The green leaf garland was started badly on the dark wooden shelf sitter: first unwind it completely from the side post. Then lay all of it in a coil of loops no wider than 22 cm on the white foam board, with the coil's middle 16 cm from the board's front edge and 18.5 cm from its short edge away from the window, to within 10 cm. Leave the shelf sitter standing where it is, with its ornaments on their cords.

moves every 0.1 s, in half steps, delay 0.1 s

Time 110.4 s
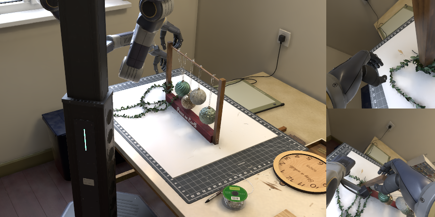C531 R513685704500600500588500547033t515522625i522571626m504571625r487571622l472573609e473683634 L505731733500600500416500445032t515477624i521430625m504430625r488429621l472427609e430677664

Rt500502499i499499499m500498500r500499500l500499500 L506510491490506494500t500498500r500501500l500501500
R500498496 L511522487479512487500t500491499i500503500m500502500
Rt500501500 L516524487475514486500t500497500i500501500m500501500
L516524487475512486500t501491498i500505499m500503499r500502500l501501500
R499500497 L516528487477510487500t500503500i500500501m500501500
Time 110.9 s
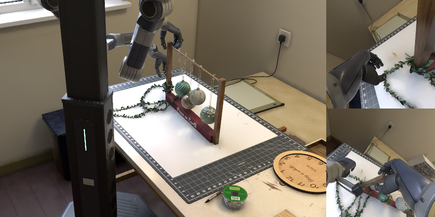C531 R514684704500600500588500547030t515524624i521570625m504569625r487570622l472572609e473683633 L508735730507598484412499453026t515472624i521432625m504431625r488430621l472428609e431674668

L513532484481510488500t500503501i500500501
L510534485490506494500
L505534487497502497500
L503534486t500501500
L503532488
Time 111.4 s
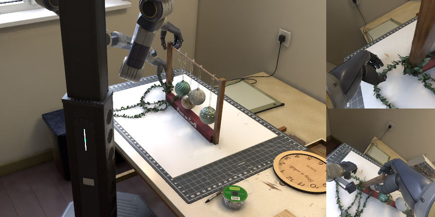C531 R514685704500600500588500547030t515524625i521570625m504569625r487570622l472572609e474683633 L512745727513595472409500458028t515474625i521432626m504432625r488431621l473429609e435669676

L501518492
hold
hold
Rt500504500i500497500m500496500r500496500l500496500 Lt500496500i500506499m500504500r500504500l500504500
Rt500505500i500491500r500495500l500495500 Lt500495500i500507499l500505500
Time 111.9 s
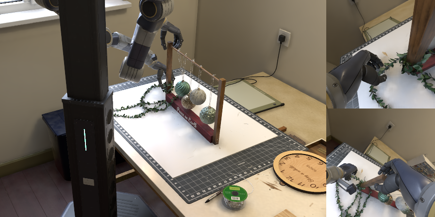C531 R514685704500600500588500547030t515524625i521570625m504569625r487570622l472572609e474683633 L512748725513595472409500458028t515475624i521432626m504432625r488432621l473429609e435667678

Rt500505500m500496500r500495500l500495500 Lt500495500i500506500m500505500r500504500
Rt499505500i500496500m500495500r500495500l500495500 Lt500495500i500504500m500505500r500504500l500504500
Rt499504500i500497500r500496500l500496500 Lt500496500i500504500m500505500r500504500l500504500
Rt500501500i501500500m500501500r500495500l500495500 Lt500496500i500505500m500505500r500504500l500504500
Rt501514496i500492498m500498499r500496500l500496500 Lt500496500i500505500m500505500r500504500l500504500
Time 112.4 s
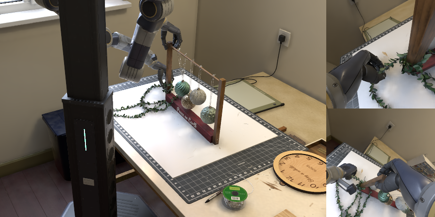C531 R514685704500600500588500547017t515530625i521562625m504562625r487562622l472564609e474683633 L512748725513595472409500458012t515467624i521441625m504440625r488438621l473436609e435667678

Rt503527489i500485495m501494497 Lt500496500i500505500m500505500r500504500l500504500
Rt504532486i499482493m501492497 Lt500495500i500506500m500505500r500504500l500504500
Rt503528488 Lt500495500i500505500m500505500r500505500l500504500
R499498497i498481493m500491497r500498500l500498500 Lt500494500i500506499m500506500r500505500l500504500
Rt503525490 Lt500497499i500507498m500507499r500505500l500504500
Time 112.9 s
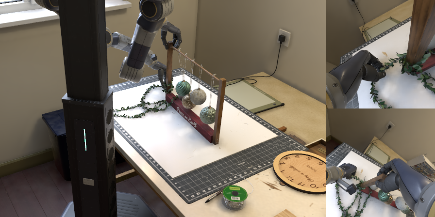C531 R514685704500600500588500547014t516534624i521562625m505563625r487559622l472560609e474683633 L512748725513595472409500458005t515465626i521446626m504445626r488445622l473442609e435667678

Rt503523491i499484494m500492497 Lm500508499r500505500l500504500
Rt503520492i500486495m500493497 Lt500486496i499508498m501504498r500506500l500507500
Rt502517494i500488496m500494498 Lt502470489i498515494m501507496
Rt502515495i500489496m500495498 Lt505456479i497522490m501510493
Rt502514496 Lt505455475i498523488m501512492
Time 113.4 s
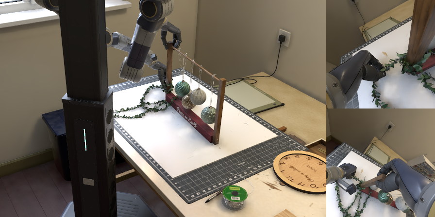C531 R514685704500600500588500547014t515533624i521562625m504562625r487557622l472559609e474683633 L512748725513595472409500458002t516465626i521449626m504448627r488452622l472449609e435667678

Rt502513496m500496499 Li498523488
Lt505458476m502512493
Rt502515495
Rt502516494i499489496 Lt505460477
Rm501496498
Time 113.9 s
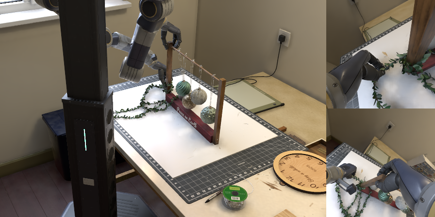C531 R514685704500600500588500547015t516532624i521561625m504562625r487557622l472559609e474683633 L512748725513595472409500458000t516459624i522448626m506448625r488453622l472451609e435667678

Rt502517494i499488496m501495498
Rt502520494i500486496
Rt503522492i500485495m500494498
hold
Rt502520493i499487495
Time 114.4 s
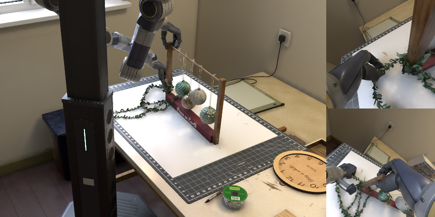C531 R514685704500600500588500547014t516532624i522561626m504562625r487557622l472559609e474683633 L512748725513595472409500458000t516459624i522448626m506448626r488453622l472451609e435667678

Rt502519494m500495498
Rt502516495i499489496
Rt502514495m500496498 L491494505504498501500
Rt502514496 L485486511507494503500
Rt501513496i499490497 L481484514509492506500
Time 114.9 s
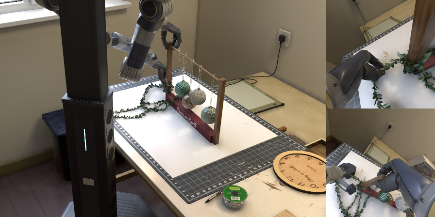C531 R514685704500600500588500547015t516532624i521561625m504562625r487557622l472559609e474683633 L511747726513596474410500457000t516459624i522448626m506448626r488453622l472451609e435668677

Rt501516495i499489496 L480484518510492506500
Ri499488496 L479486522511490504500
Rt500517495 L476490523511490504500e494510483
L478492523510490506500e496506488
Rt498515495 L478494523510490506500
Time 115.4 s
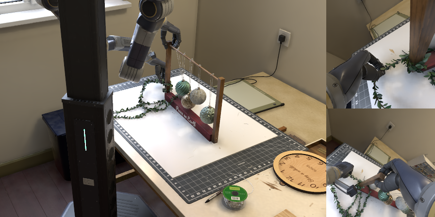C531 R513684704500600501588500547013t518533624i521562626m504559624r487557622l472559609e474683633 L507744730510598483413500451000t516459624i522448626m506448626r488453622l472451609e432673670

Rt497512496i499488496 L477494525509490506500
Rt497510497i499489497m500501501 L480494518507490505500
L481494514507490503500
Rt497509497 L483494515507490503500
Rt497508497i500490497 L480494518507490503500
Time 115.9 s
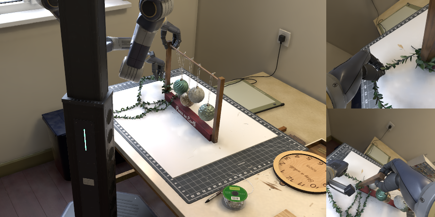C531 R513684704500600501588500547013t518533624i521563626m504559624r487557622l472559609e474683633 L501743736506599491419500442000t516459624i522448626m506448626r488453622l472451609e429675668

Rt497506498i500491497m500501500 L478494523507490503500
Rt500506498i500496498m500500501 L478496523506490502500
Rt500494502i501506502m500501501r500504500l501504500 L476496523506490500500
L477496521504490500500
L477496519504490500500
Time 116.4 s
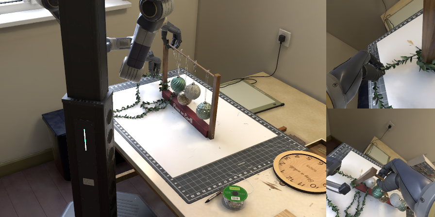C531 R514685704500600500588500547006t515537623i521558624m504560625r487558622l472560609e474683633 L496742743505600498424503435000t516459624i522448626m506448626r488453622l472451609e427677667

L485496511
L494498504502498501500
hold
hold
L499498497
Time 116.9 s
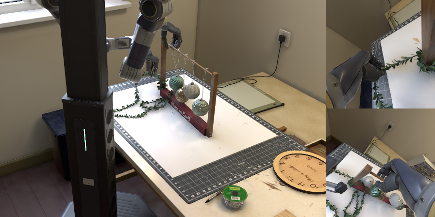C531 R514685704500600500588500547012t515533624i521560625m504560625r487561622l473562609e474683633 L493741745505600500427504432000t516459624i522448626m506448626r488453622l472451609e427677666

hold
hold
hold
hold
hold
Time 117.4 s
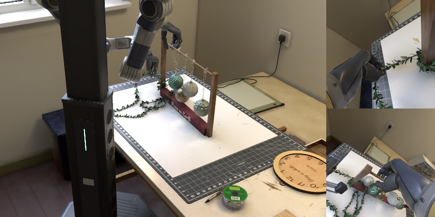C531 R514685704500600500588500547012t515533624i521560625m504560625r487561622l473562609e474683633 L493741745505600500427504432000t516459624i522448626m506448626r488453622l472451609e426677666

hold
hold
hold
hold
hold
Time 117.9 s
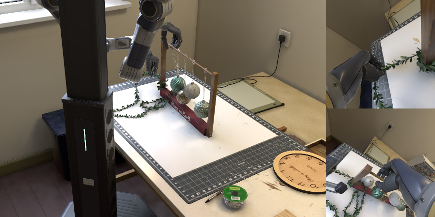C531 R514685704500600500588500547012t515533624i521560625m504560625r487561622l473562609e474683633 L493741745505600500427504432000t516459624i522448626m506448626r488453622l472451609e426677666

hold
hold
hold
hold
hold
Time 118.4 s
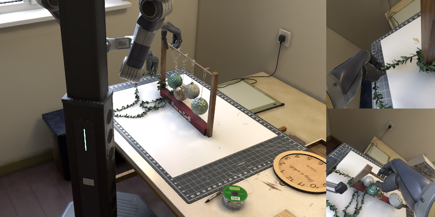C531 R514685704500600500588500547012t515533624i521560625m504560625r487561622l473562609e474683633 L493741745505600500427504432000t516459624i522448626m506448626r488453622l472451609e427677666

hold
hold
hold
hold
hold
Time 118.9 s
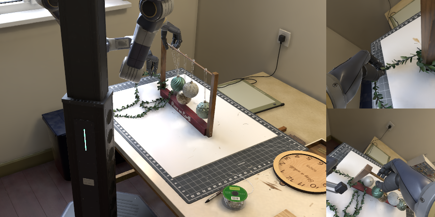C531 R514685704500600500588500547012t515533624i521560625m504560625r487561622l473562609e474683633 L493741745505600500427504432000t516459624i522448626m506448626r488453622l472451609e427677666

hold
hold
hold
hold
hold
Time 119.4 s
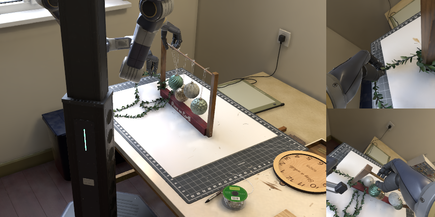C531 R514685704500600500588500547012t515533624i521560625m504560625r487561622l473562609e474683633 L493741745505600500427504432000t516459624i522448626m506448626r488453622l472451609e427677666

hold
hold
hold
hold
hold
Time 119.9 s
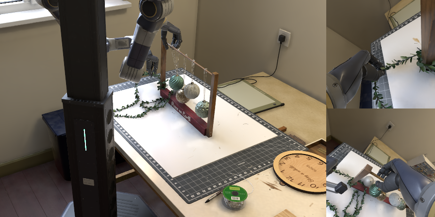C531 R514685704500600500588500547012t515533624i521560625m504560625r487561622l473562609e474683633 L493741745505600500427504432000t516459624i522448626m506448626r488453622l472451609e427677666

hold
hold
hold
hold
hold
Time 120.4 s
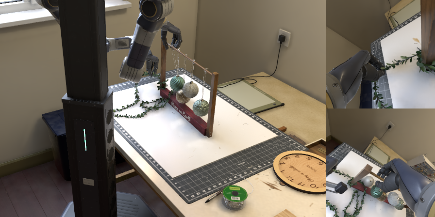C531 R514685704500600500588500547012t515533624i521560625m504560625r487561622l473562609e474683633 L493741745505600500427504432000t516459624i522448626m506448626r488453622l472451609e427677666

hold
hold
hold
hold
hold
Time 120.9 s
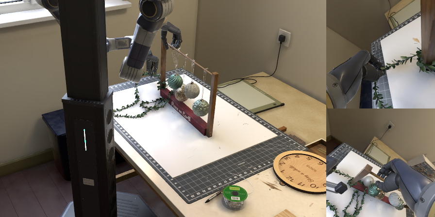C531 R514685704500600500588500547012t515533624i521560625m504560625r487561622l473562609e474683633 L493741745505600500427504432000t516459624i522448626m506448626r488453622l472451609e427677666

hold
hold
hold
hold
hold
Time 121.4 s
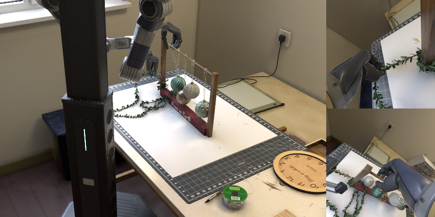C531 R514685704500600500588500547012t515533624i521560625m504560625r487561622l473562609e474683633 L493741745505600500427504432000t516459624i522448626m506448626r488453622l472451609e427677666

hold
hold
hold
hold
hold
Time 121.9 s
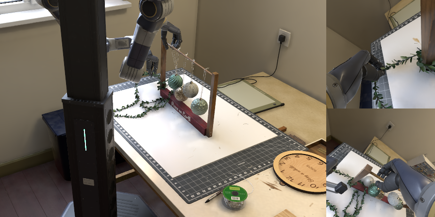C531 R514685704500600500588500547012t515533624i521560625m504560625r487561622l473562609e474683633 L493741745505600500427504432000t516459624i522448626m506448626r488453622l472451609e427677666

hold
hold
hold
hold
hold
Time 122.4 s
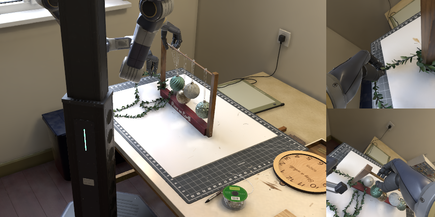C531 R514685704500600500588500547012t515533624i521560625m504560625r487561622l473562609e474683633 L493741745505600500427504432000t516459624i522448626m506448626r488453622l472451609e427677666

hold
hold
hold
hold
hold
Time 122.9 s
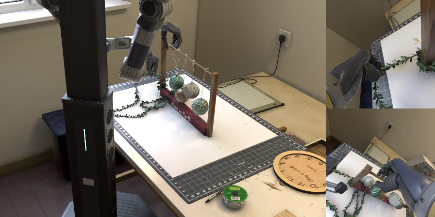C531 R514685704500600500588500547012t515533624i521560625m504560625r487561622l473562609e474683633 L493741745505600500427504432000t516459624i522448626m506448626r488453622l472451609e427677666

hold
hold
hold
hold
hold
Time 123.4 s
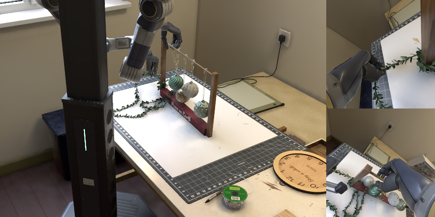C531 R514685704500600500588500547012t515533624i521560625m504560625r487561622l473562609e474683633 L493741745505600500427504432000t516459624i522448626m506448626r488453622l472451609e427677666

hold
hold
hold
hold
hold
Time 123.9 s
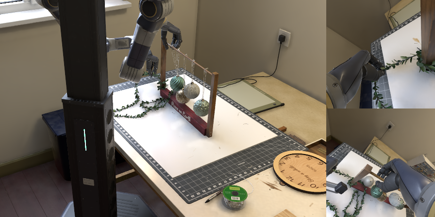C531 R514685704500600500588500547012t515533624i521560625m504560625r487561622l473562609e474683633 L493741745505600500427504432000t516459624i522448626m506448626r488453622l472451609e427677666

hold
hold
hold
hold
hold
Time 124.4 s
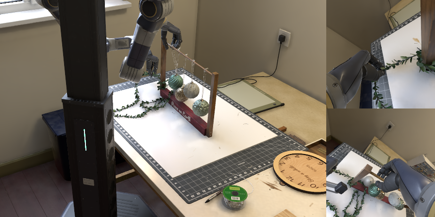C531 R514685704500600500588500547012t515533624i521560625m504560625r487561622l473562609e474683633 L493741745505600500427504432000t516459624i522448626m506448626r488453622l472451609e427677666

hold
hold
hold
hold
hold
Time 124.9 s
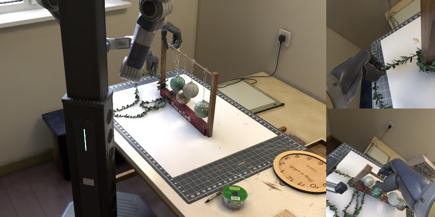C531 R514685704500600500588500547012t515533624i521560625m504560625r487561622l473562609e474683633 L493741745505600500427504432000t516459624i522448626m506448626r488453622l472451609e427677666

hold
hold
hold
hold
hold
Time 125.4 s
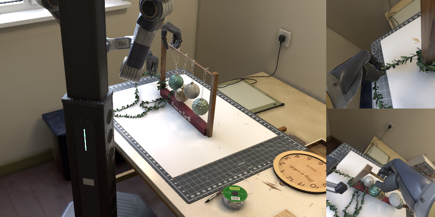C531 R514685704500600500588500547012t515533624i521560625m504560625r487561622l473562609e474683633 L493741745505600500427504432000t516459624i522448626m506448626r488453622l472451609e427677666

hold
hold
hold
hold
hold
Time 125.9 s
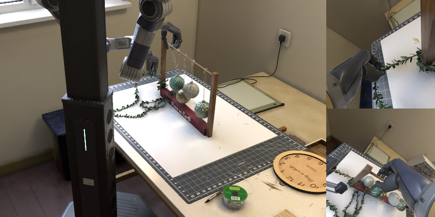C531 R514685704500600500588500547012t515533624i521560625m504560625r487561622l473562609e474683633 L493741745505600500427504432000t516459624i522448626m506448626r488453622l472451609e427677666

hold
hold
hold
hold
hold
